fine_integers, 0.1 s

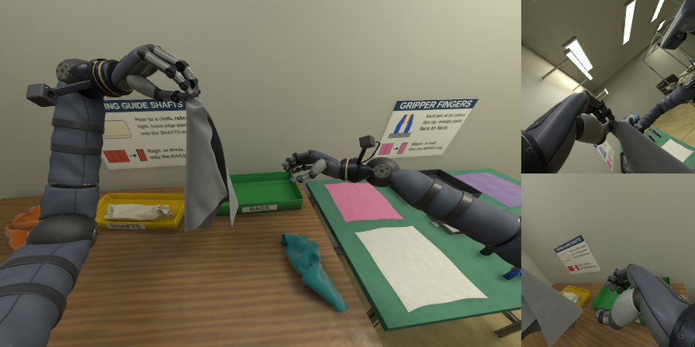R 562 -88 1105, -11 90 -42, 97 19 17, 46, tips 15 16 124, 21 77 125, 4 77 125, -12 78 121, -28 79 109. L 483 134 1323, -7 -83 -55, 18 53 -83, 0, tips 15 -46 121, 21 -59 125, 3 -54 124, -13 -52 122, -27 -54 110. Base. Head 0 34. Camera 139 0 1385, 83 0 -56, 0 -100 0
56216,-8776,110453,-12735,-17454,-10172,4594,1458,1622,12417,2086,7714,12507,394,7718,12535,-1239,7811,12145,-2773,7918,10880,48347,13405,132300,2923,27254,-14783,0,1534,-4647,12066,2141,-5918,12546,338,-5430,12422,-1257,-5190,12184,-2743,-5360,10963,0,0,0,-10,5941

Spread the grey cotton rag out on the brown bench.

56213,-8775,110454,-12735,-17454,-10171,4576,1466,1678,12415,2083,7719,12505,397,7724,12532,-1235,7816,12142,-2767,7936,10879,48344,13404,132305,2927,27252,-14784,0,1865,-6652,11005,1996,-4119,11818,438,-4805,12132,-1258,-5183,12185,-2738,-5355,10964,-8,0,-3,-10,5957
